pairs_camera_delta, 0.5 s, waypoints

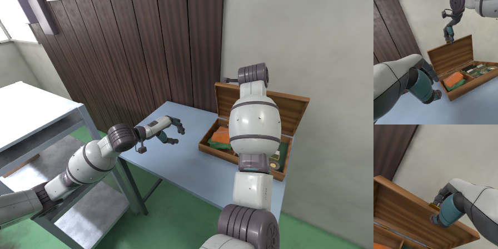R 316 -160 796, 31 44 84, 43 -86 29, 25, tips 21 35 153, 30 81 154, 6 81 154. L -40 52 797, 59 44 68, -47 87 -15, 27, tips 21 -34 153, 30 -81 154, 6 -82 154. Base. Camera 1554, -8 -79 -61

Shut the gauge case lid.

R: position x=+2 y=+1 z=+1 rotation rx=+0.5 ry=-0.1 rz=+0.0 grip=+1 thumb thumb_x=+0 thumb_y=-1 thumb_z=+0 index index_x=+0 index_y=+0 index_z=+1 middle middle_x=+0 middle_y=+1 middle_z=+1 | L: position x=+1 y=+0 z=+1 grip=-1 thumb thumb_x=+0 thumb_y=+0 thumb_z=+0 index index_x=+0 index_y=+0 index_z=+0 middle middle_x=+0 middle_y=+0 middle_z=+0 | base forward=+0 left=+0 turn_left=+0.0
